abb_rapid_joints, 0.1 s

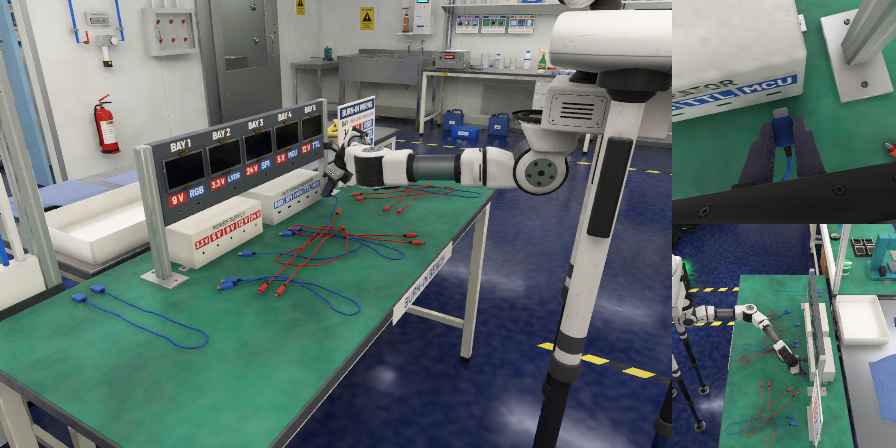R joints -12 84 91 76 -58 -73 -65, 899 -276 43, 50 -5 -86, -6 -100 2, 19. Torso joints 612. Base. Camera 165 1074 587, 42 -82 -39, -89 -46 -1
MoveAbsJ [-12.3,83.8,90.7,75.9,-57.7,-72.6,-65.3], vmax, fine, tool0;
g_MoveTo 18.8;
Set_torso [612.3];
Set_base [0.0,0.0,0.0];

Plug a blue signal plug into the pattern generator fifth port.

MoveAbsJ [-11.7,84.0,90.3,73.9,-58.3,-72.6,-63.6], vmax, fine, tool0;
g_MoveTo 9.6;
Set_base [-0.1,-0.2,0.0];
